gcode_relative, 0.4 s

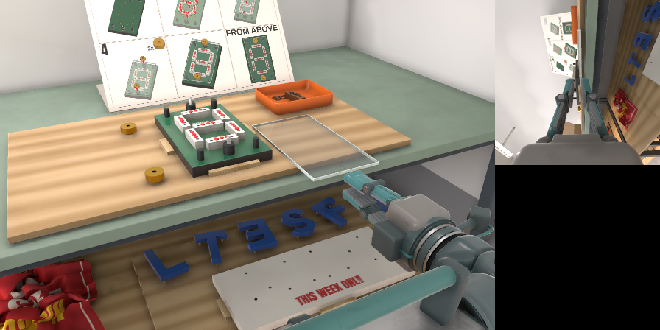R 707 338 22, 0 100 -1, 0 -1 -100, 13. Base. Camera 359 -74 347, 36 80 -48, 91 -42 -1

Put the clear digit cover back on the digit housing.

G91 G1 X0.6 Y2.0 Z-3.0 A0.4 B0.0 C0.0 S13.0
